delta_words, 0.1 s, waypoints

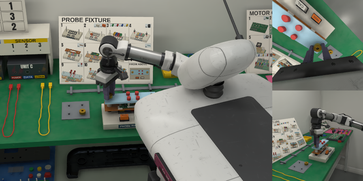R -73 1092 1443, 0 100 0, -54 0 -84, 26. Camera 1205, 2 60 80, 100 -3 0

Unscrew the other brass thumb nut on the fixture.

R cw 1 open 15
